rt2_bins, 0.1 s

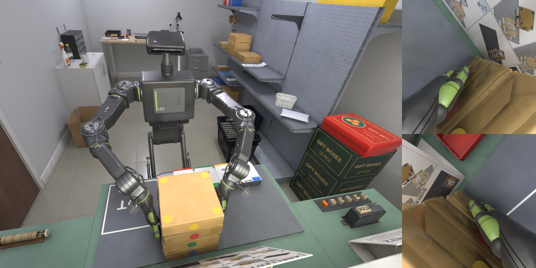R 649 -54 922, 9 93 -35, 20 -36 -91, 30, tips 56 104 74, 27 143 97, 5 154 101, -17 145 97, -41 122 86. L 649 56 923, 8 -94 -34, -20 -35 92, 30, tips 55 -104 74, 27 -144 97, 4 -154 101, -18 -144 98, -40 -124 84. Base. Camera 1087 -99 1612, -79 23 -57, 24 97 6

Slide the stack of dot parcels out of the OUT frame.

0 128 140 128 128 128 128 216 128 128 128 128 128 128 128 126 129 128 128 128 128 128 128 129 140 128 128 128 128 216 128 128 128 128 128 128 127 128 129 128 128 127 128 128 128 128 128 128
